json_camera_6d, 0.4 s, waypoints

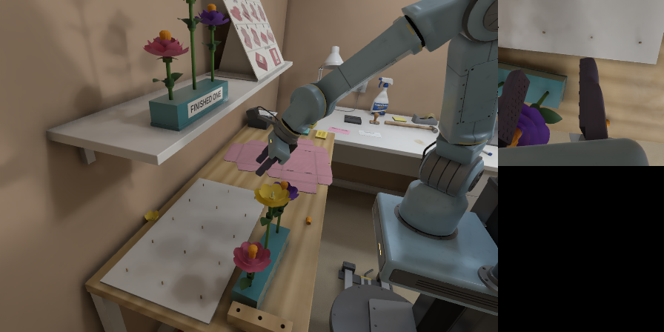R 31 -16 688, -58 66 47, 4 -56 83, 46. Base. Camera 535, 6 -87 -50
{"arm": {"position": [0.031, -0.016, 0.688], "rotation": [-0.811, -0.504, -0.297, 0.042, -0.557, 0.830], "gripper": 0.046}, "base": [0.000, 0.000, 0.000]}

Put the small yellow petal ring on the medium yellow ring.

{"arm": {"position": [-0.105, 0.053, 0.729], "rotation": [-0.689, -0.707, -0.158, 0.305, -0.481, 0.822], "gripper": 0.047}, "base": [0.000, 0.000, 0.000]}
